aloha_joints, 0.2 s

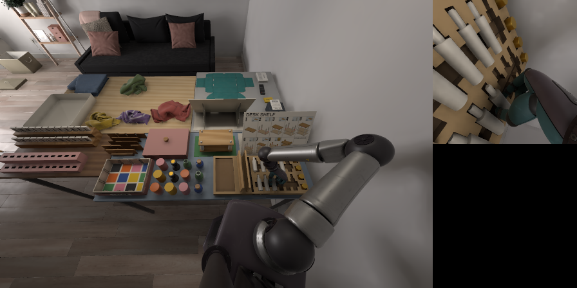R joints 26 75 44 111 91 -82 -44, 367 -34 44, -46 -8 -88, 36 -93 -10, 10, tips 15 28 124, 15 61 125, 7 45 62, -10 42 56, -22 42 51. Torso joints 797. Camera 7 180 868, 49 20 -84, 38 -92 0
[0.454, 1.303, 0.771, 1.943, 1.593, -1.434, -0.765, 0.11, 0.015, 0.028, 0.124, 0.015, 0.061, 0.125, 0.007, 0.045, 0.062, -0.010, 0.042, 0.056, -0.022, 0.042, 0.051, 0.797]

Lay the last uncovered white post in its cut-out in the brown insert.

[0.436, 1.329, 0.761, 1.903, 1.613, -1.454, -0.798, 0.00, 0.016, 0.044, 0.120, 0.017, 0.047, 0.121, 0.007, 0.045, 0.062, -0.011, 0.042, 0.056, -0.021, 0.041, 0.052, 0.797]
